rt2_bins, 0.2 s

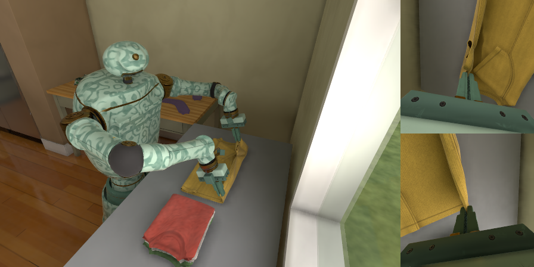R 581 -56 49, 39 3 -92, 92 8 39, 4. L 533 253 106, 32 2 -95, -95 -7 -32, 2. Base. Camera 800 -646 710, -40 75 -53, 88 47 0

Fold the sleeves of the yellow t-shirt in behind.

0 123 128 127 129 117 128 244 113 126 123 129 119 128 243 128 128 128
